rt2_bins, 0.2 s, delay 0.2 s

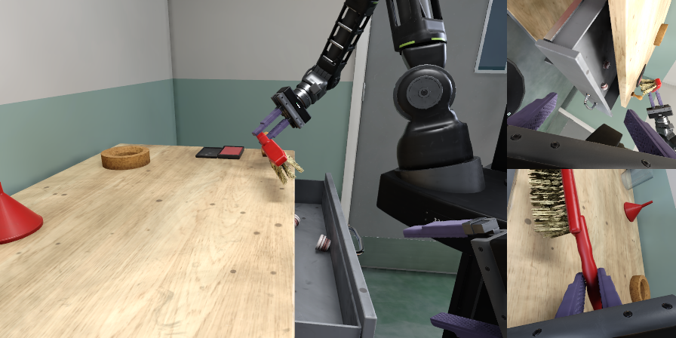R 205 -545 1004, 79 -14 -60, 55 -28 79, 21. L 339 -18 925, -27 -83 -48, -5 -49 87, 110. Camera 765 131 1202, -59 -74 -32, -79 62 1

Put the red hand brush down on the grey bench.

0 145 116 125 142 133 102 255 128 128 128 128 128 128 0
